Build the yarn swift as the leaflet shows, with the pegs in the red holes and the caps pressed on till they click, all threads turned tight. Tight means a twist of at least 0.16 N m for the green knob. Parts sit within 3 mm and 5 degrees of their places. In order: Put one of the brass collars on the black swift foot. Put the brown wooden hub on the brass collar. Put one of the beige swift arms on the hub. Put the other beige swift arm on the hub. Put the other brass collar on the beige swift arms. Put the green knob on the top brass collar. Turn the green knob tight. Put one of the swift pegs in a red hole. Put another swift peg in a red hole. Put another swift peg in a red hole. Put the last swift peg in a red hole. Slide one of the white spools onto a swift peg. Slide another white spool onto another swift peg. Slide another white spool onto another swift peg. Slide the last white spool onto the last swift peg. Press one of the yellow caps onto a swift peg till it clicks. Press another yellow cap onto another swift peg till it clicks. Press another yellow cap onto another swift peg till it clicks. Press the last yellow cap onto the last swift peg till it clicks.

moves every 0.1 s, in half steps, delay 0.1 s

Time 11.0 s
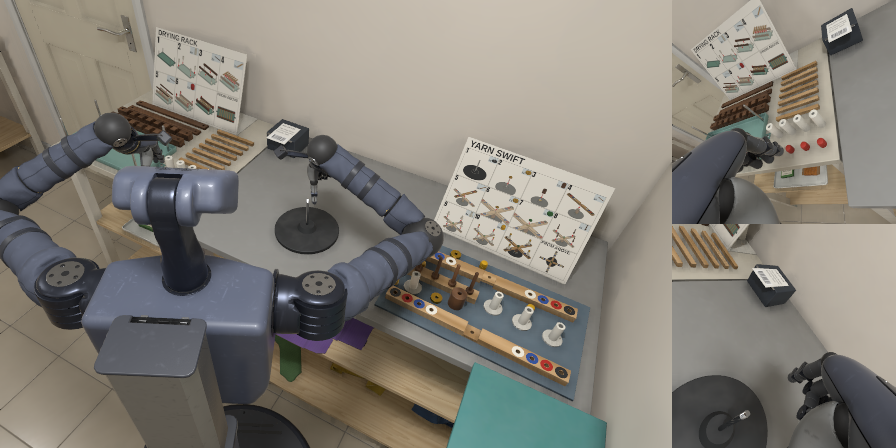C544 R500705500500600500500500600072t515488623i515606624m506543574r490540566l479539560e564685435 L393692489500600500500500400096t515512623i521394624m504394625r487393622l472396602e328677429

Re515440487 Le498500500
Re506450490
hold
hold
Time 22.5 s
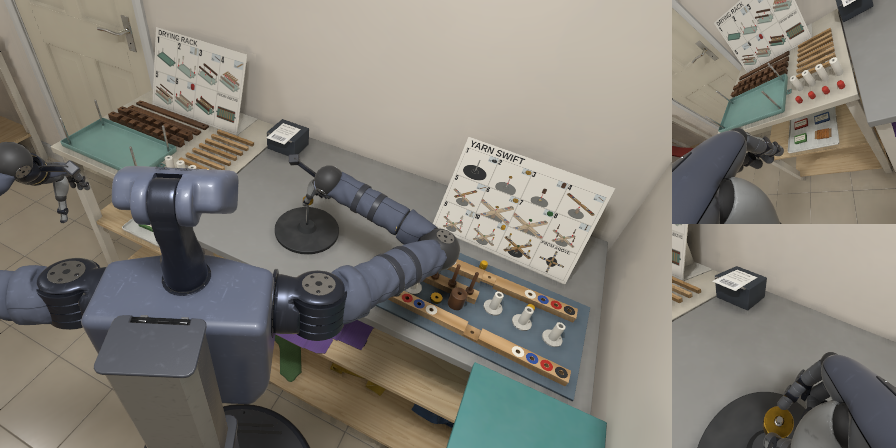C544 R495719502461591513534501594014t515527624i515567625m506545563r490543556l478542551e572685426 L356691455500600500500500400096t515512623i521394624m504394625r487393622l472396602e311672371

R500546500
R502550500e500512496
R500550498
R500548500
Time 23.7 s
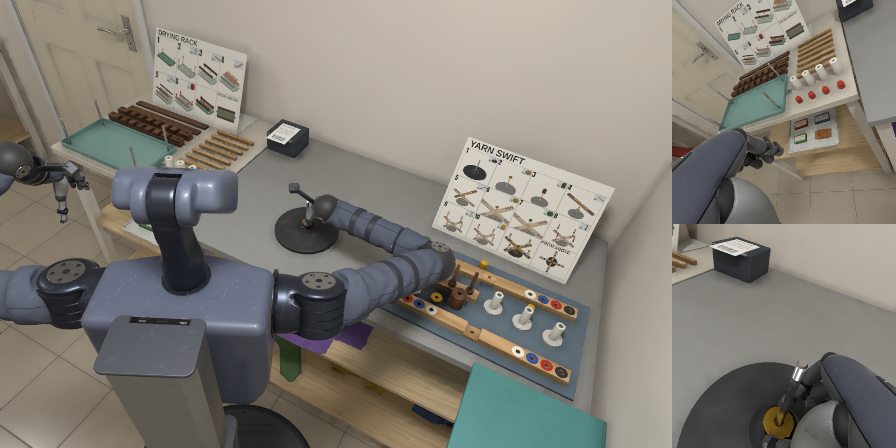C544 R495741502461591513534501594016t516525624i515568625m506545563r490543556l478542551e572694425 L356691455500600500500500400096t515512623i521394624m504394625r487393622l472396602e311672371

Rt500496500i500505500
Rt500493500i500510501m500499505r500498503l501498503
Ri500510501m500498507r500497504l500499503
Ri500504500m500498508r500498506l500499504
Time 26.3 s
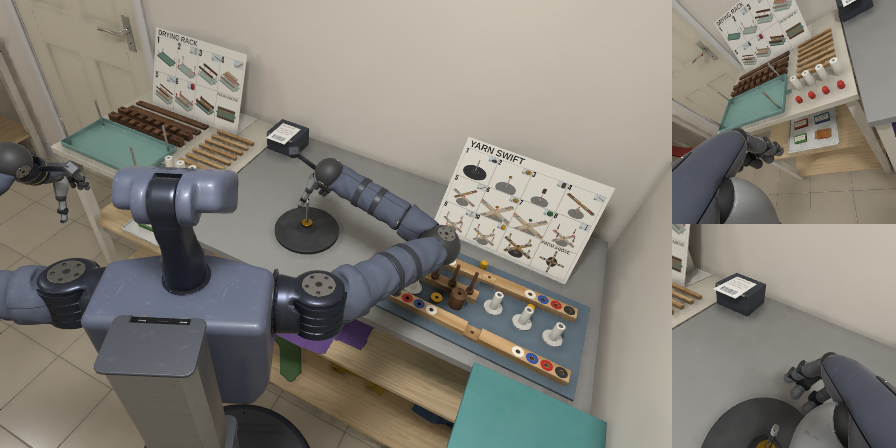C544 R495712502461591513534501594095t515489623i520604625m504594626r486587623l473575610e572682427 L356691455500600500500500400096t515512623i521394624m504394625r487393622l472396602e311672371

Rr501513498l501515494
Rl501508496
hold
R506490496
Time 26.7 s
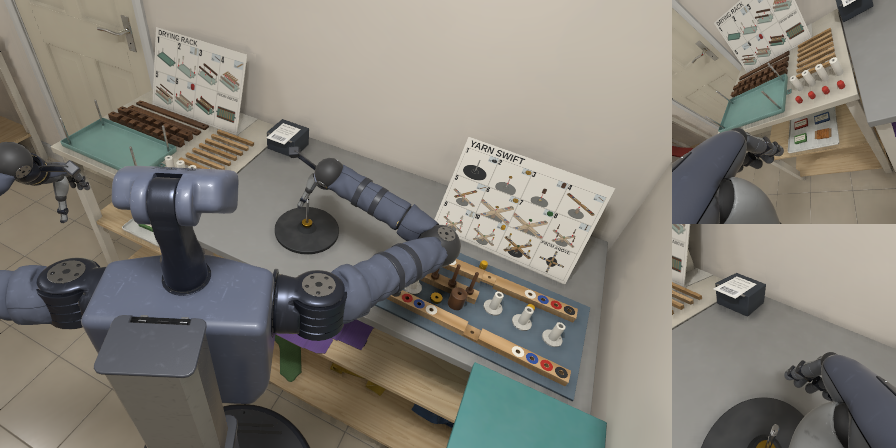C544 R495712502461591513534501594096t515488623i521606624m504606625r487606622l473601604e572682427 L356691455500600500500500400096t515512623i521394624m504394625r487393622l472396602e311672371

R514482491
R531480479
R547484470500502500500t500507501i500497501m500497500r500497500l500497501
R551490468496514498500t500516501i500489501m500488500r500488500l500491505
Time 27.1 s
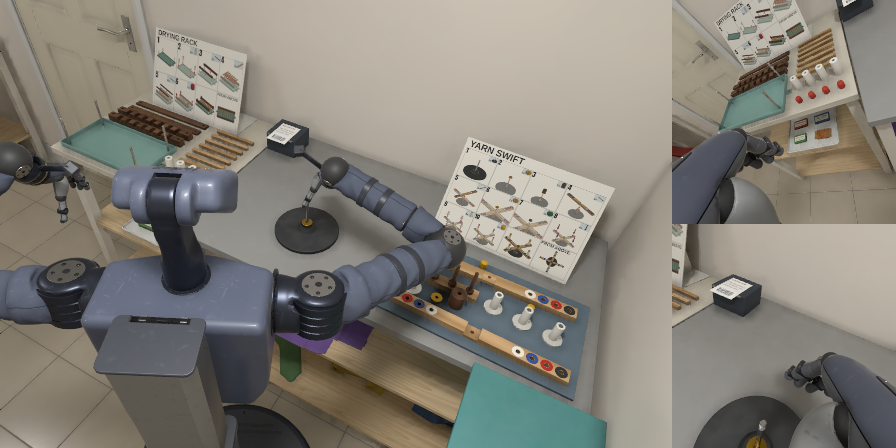C544 R500709499461591513535501594096t515488623i521606624m504606625r487606622l472604603e574681423 L356691455500600500500500400096t515512623i521394624m504394625r487393622l472396602e311672371

R549498468492526496500t500515501i500489501m500488500r500488500l500490505
R549500468490534496500t500512500i500488500m500488500r500488500l500489504
R553500466490536496500t500505500i500489500m500488500r500488500l500491502
R560502460490534496500i500495500m500494500r500495500l500498501
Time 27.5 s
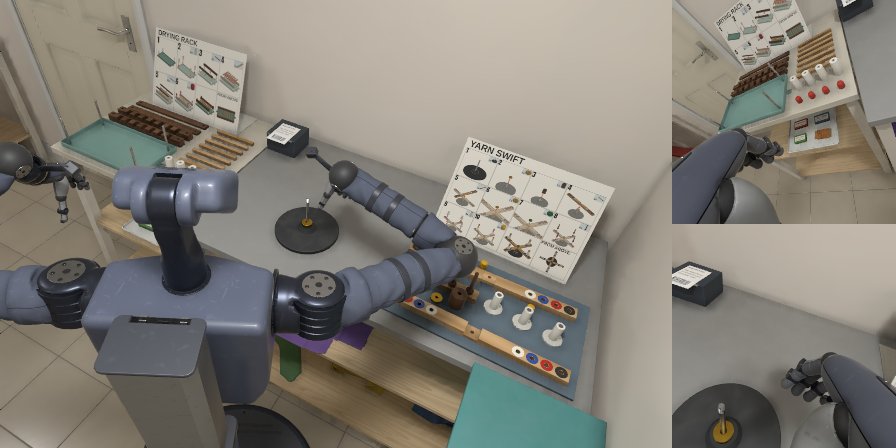C544 R512708492466593516553505585070t515506624i521591626m504591625r487591622l472590609e579680416 L356691455500600500500500400096t515512623i521394624m504394625r487393622l472396602e311672371

R566506456490534494500t500508500m500500499r500496500l500499500
R574508455490536494500t500503500i500498500m500498500r500498500l500498500e518486461
R576508453488536496500i500498500m500498500r500497500
R578508449488534496500t500505500i500495500m500495500
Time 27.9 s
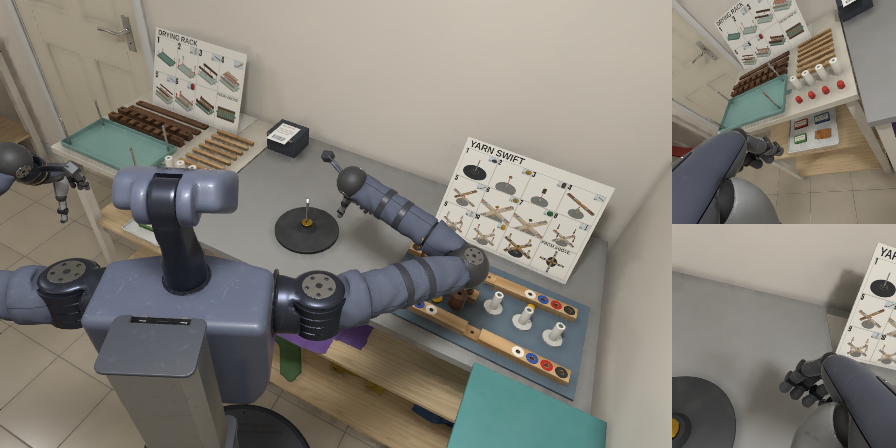C544 R527710482474595517573508567060t515511624i521586626m504586625r487585622l472586609e582678408 L356691455500600500500500400096t515512623i521394624m504394625r487393622l472396602e311672371

R580508449490534496500t501500500i500501500m499500500
R582508449490534494500t500505500i500498500m500499500
R580510449490534494500t500497500i500499500
R580510449490536496500
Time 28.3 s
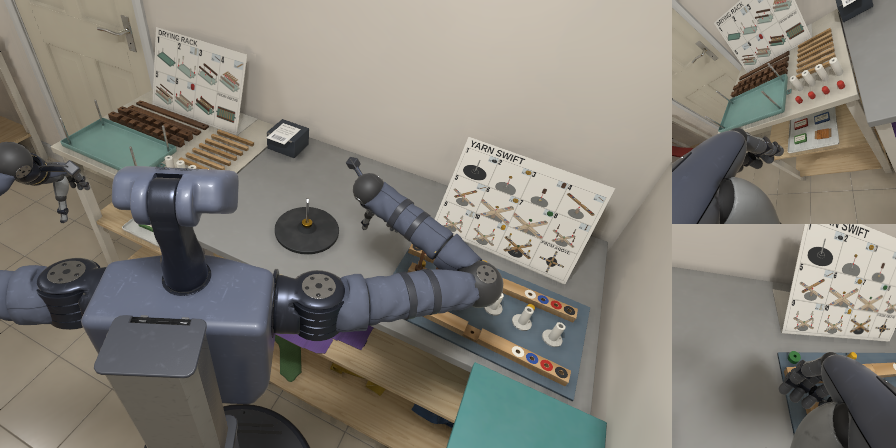C544 R543711473481597516587509549057t515513624i521585626m504585625r487584622l472586609e586677396 L356691455500600500500500400096t515512623i521394624m504394625r487393622l472396602e311672371

R580510449488536496500m500499500
R580510451488534494500
R580510451490534494500
R580510449490534496500
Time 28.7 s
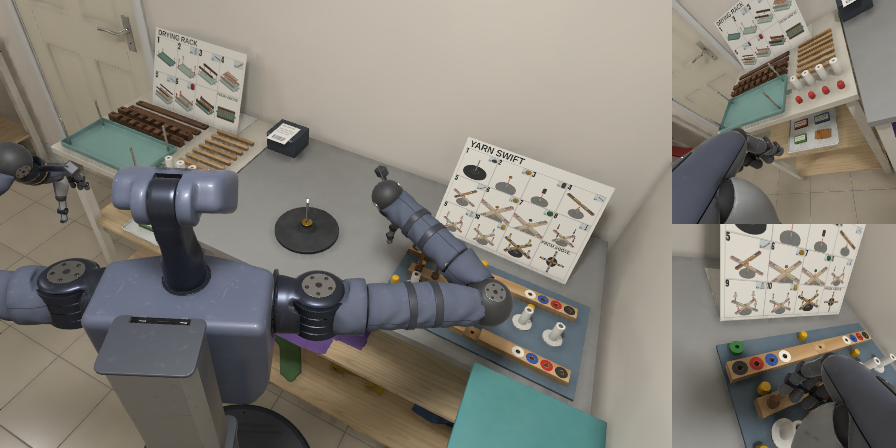C544 R562714460489599513598508520058t515511624i521583626m504583625r487584622l472586609e588676384 L356691455500600500500500400096t515512623i521394624m504394625r487393622l472396602e311672371

R580510449490536496500
R578510453490536494500
R574512457490534494500
R566514460490534496500
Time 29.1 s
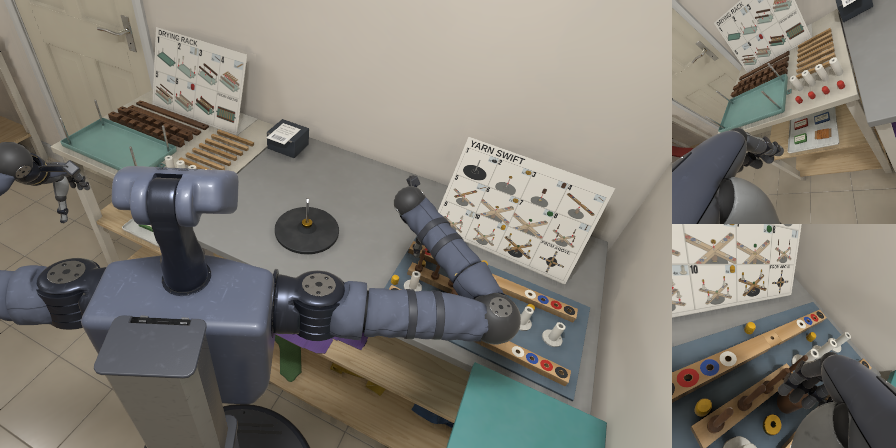C544 R580716449495600508600505493058t515510624i521583626m504583625r487584622l472586609e588674374 L356691455500600500500500400096t515512623i521394624m504394625r487393622l472396602e311672371

R559518464490534496500
R553522468490530496500
R547526470492526496500
R543536474496516496500
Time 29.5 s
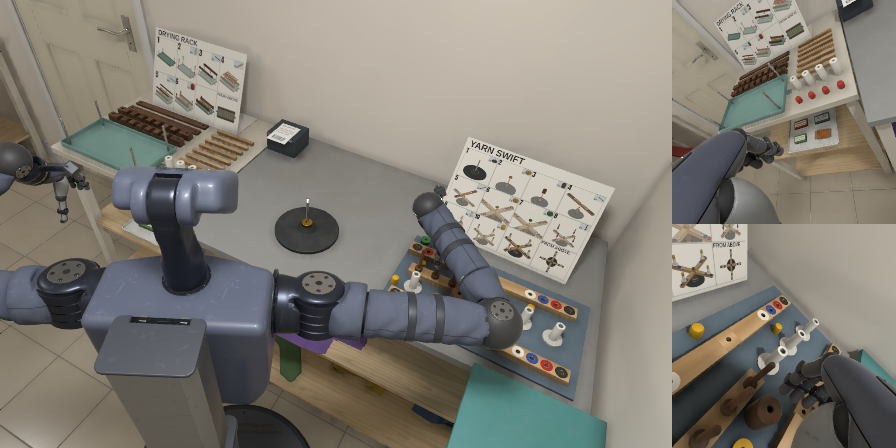C544 R593720441499600501595501470058t515510624i521583626m504583625r487584622l472586609e588674370 L356691455500600500500500400096t515512623i521394624m504394625r487393622l472396602e311672371

R539548475e499502476
R525546483e497500482
R510534494e500500494
R502518498
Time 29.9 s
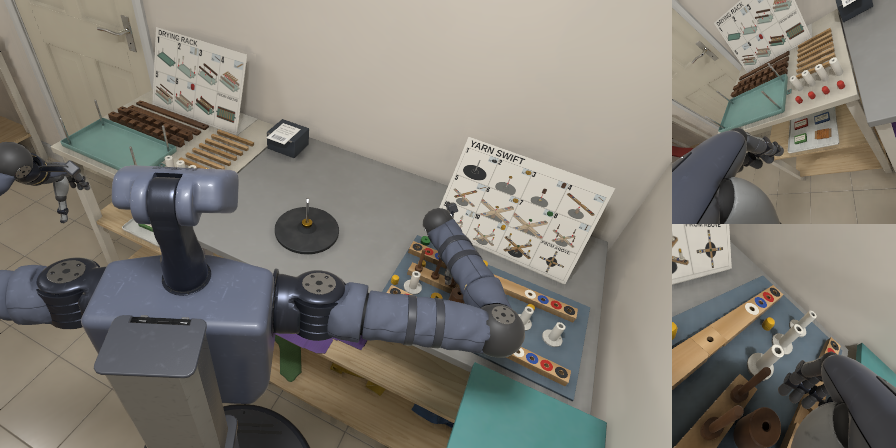C544 R600730437500600500594500465058t515510624i521583626m504583625r487584622l472586609e587673367 L356691455500600500500500400096t515512623i521394624m504394625r487393622l472396602e311672370

hold
hold
hold
R500500500
R500502500
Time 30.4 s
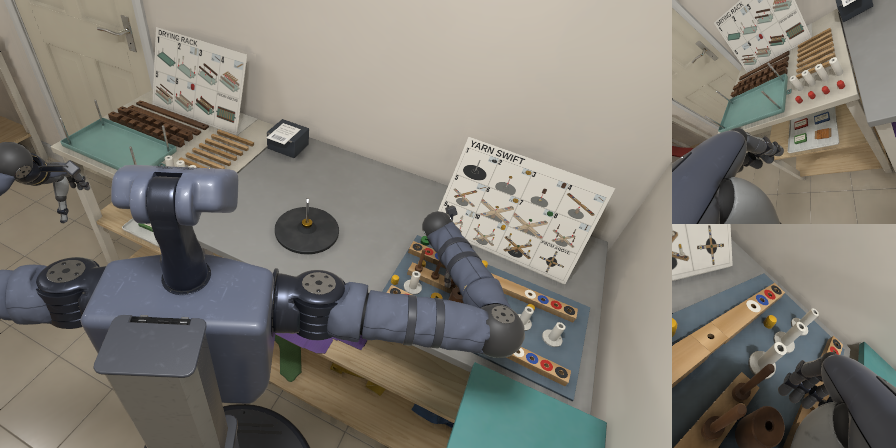C544 R600731437501600500594500465058t515510624i521583626m504583625r487584622l472586609e587673366 L356691455500600500500500400096t515512623i521394624m504394625r487393622l472396602e311672370

R500508500
R500516500500500502500
R500528502
R500536502t500503500i500497500m500497500r500497500l500497500
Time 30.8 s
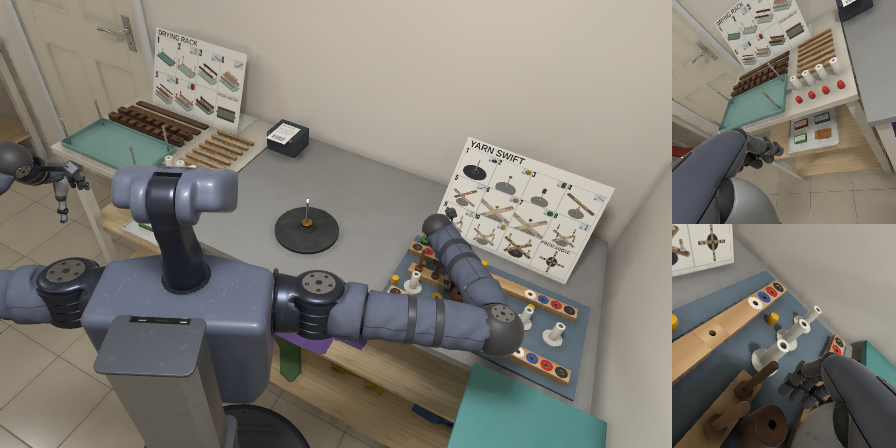C544 R600734437500600500594500465058t515510624i521583626m504583625r487584622l472586609e587673367 L356691455500600500500500400096t515512623i521394624m504394625r487393622l472396602e311672370

R500532500t500505500i500495500m500495500r500495500l500495500
R500522500m500495500r500495500l500495500
R500512500t500504500i500495500m500495500r500495500l500495500
Rt500504500i500495500m500495500r500495500l500495500
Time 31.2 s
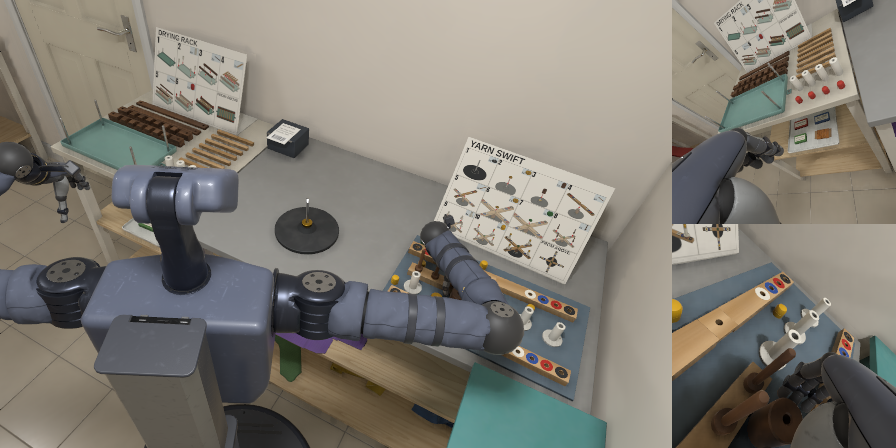C544 R600740437500600500594500465049t515515624i521579626m504578625r487579622l472580609e588673368 L356691455500600500500500400096t515512623i521394624m504394625r487393622l472396602e311672370

R500502500t500504500i500495500m500495500r500495500l500495500
Rt500504500i500494500m500495500r500495500l500495500
Rt500504500i500494500m500495500r500495500l500495500
Rt500504500i500494500m500495500r500495500l500495500
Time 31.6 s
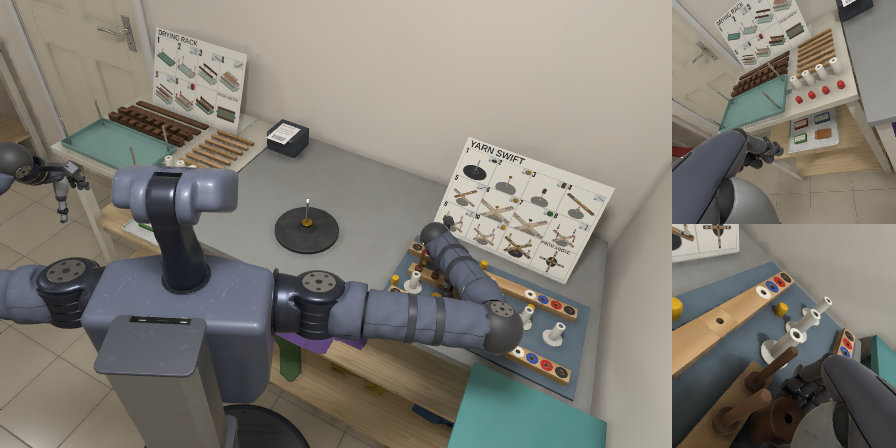C544 R600740437500600500594500465038t515519625i521572626m504572625r487573622l472574609e588673368 L356691455500600500500500400096t515512623i521394624m504394625r487393622l472396602e311672370

Rt500499500i500499500m500495500r500495500l500495500
Rt500504499i500497499m500500499r500494500l500495500
R500498500t501511498i500494498m500499499
R500486500t501515497i500493498
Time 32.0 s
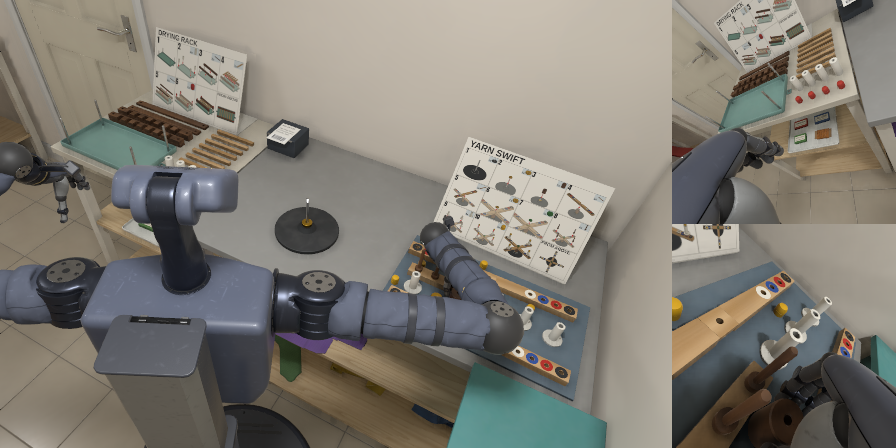C544 R600740437500600500594500465036t515519624i521570626m504570625r487566622l472568609e588673368 L356691455500600500500500400096t515512623i521394624m504394625r487393622l472396602e311672370

R500468500m500497500
R496444502i500492498m500496499
R492424504498500500500i500491498
R484410509t501513498i500490498
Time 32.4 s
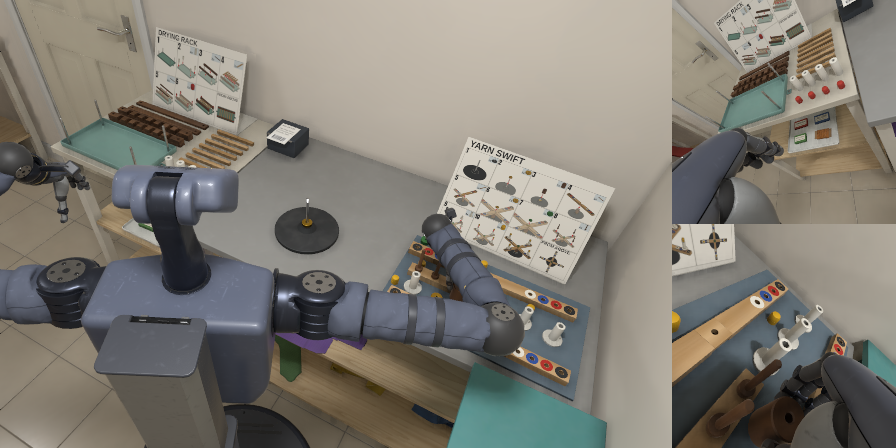C544 R600733437500600500594500465034t515521624i521570625m504570625r487564622l472567609e587673367 L356691455500600500500500400096t515512623i521394624m504394625r487393622l472396602e311672370

R475406515t501515497i499489498
R473426517500498500500t501517497m500495499e501490522 Le502500500
R475454515500496500500e499474518
R477470513500496500500e497466518 Le502504502
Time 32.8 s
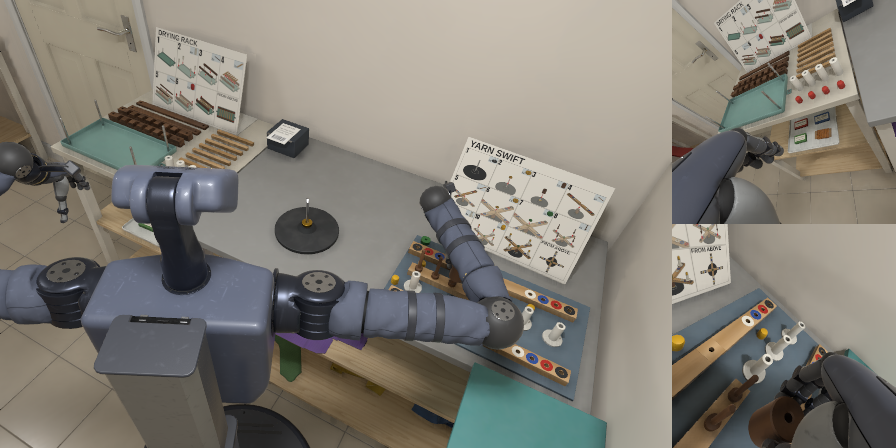C544 R594714440500600500594500466033t515522624i521570626m503570625r487564622l472567609e588672370 L356691455500600500500500400096t515512623i521394624m504394625r487393622l472396602e311672370

R479472513500496500500e497468516
R471468519500488500500e497470516
R457462528500476500500e497472522
R447466534500468502500e499484524
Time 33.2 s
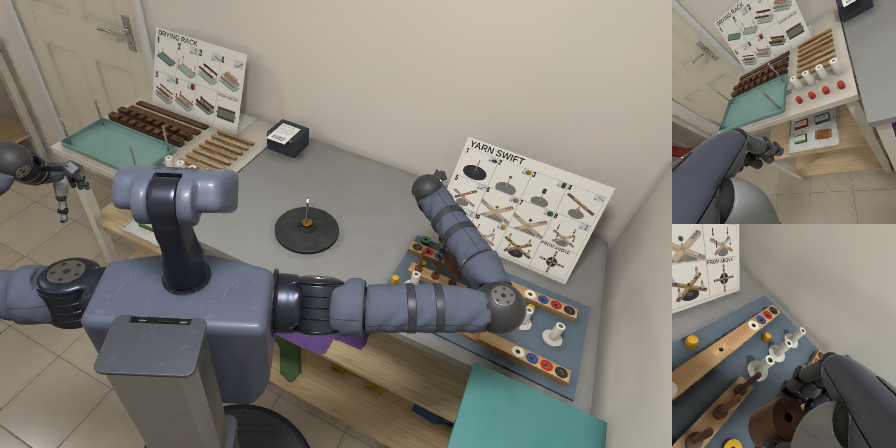C544 R589707444500600500596500473033t515522624i521571626m503570625r487564622l472567609e587666374 L356691455500600500500500400096t515512623i521394624m504394625r487393622l472396602e311672371

R445472534500470502500e499488528
R447478534502472500500e495472528
R440484540502470500500e483424525
R424488549502466500500e465380533
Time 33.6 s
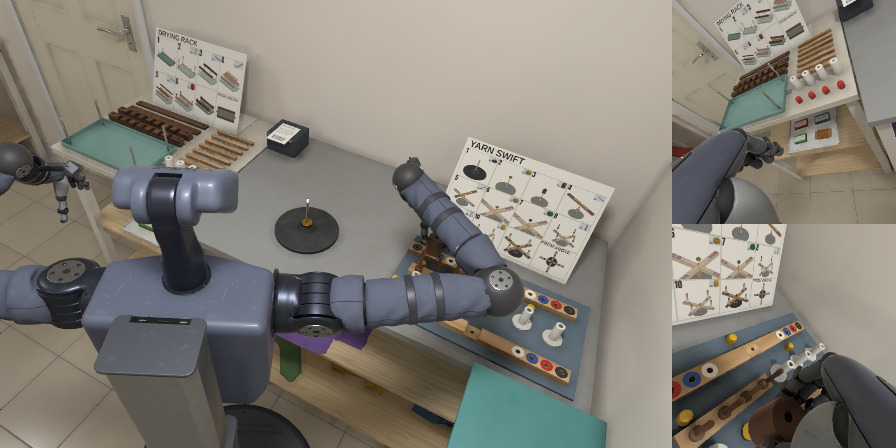C544 R577702451500600500600500495033t515522624i521571626m503570625r487564622l472567609e587661380 L356691455500600500500500400096t515512623i521394624m504394625r487393622l472396602e311672371

R412492555500464500500e450376548
R406496556500464502500e452408556
R408498559502464502500
R410500559502464502500
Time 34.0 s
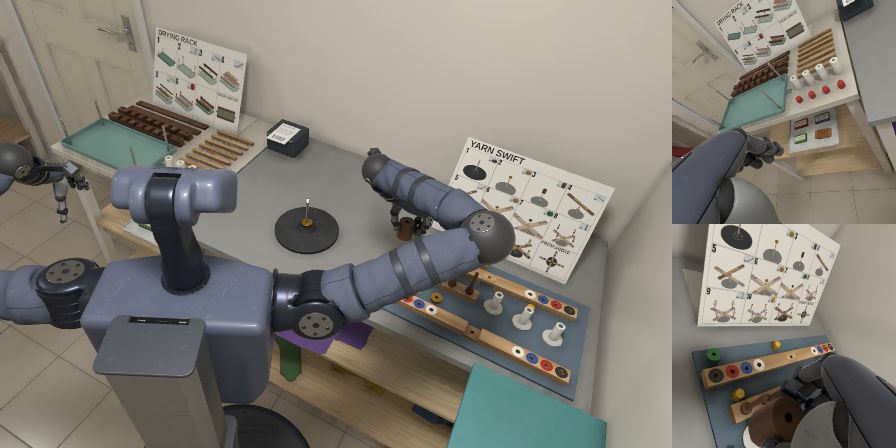C544 R558701463501600499598500522033t515522624i521571626m503570625r487564622l472567609e578638390 L356691455500600500500500400096t515512623i521394624m504394625r487393622l472396602e311672371

R412498557502464502500e462470563
R410496557502464502500e462476561
R410496559502464502500e456474558
R410498559502464502500e452476558
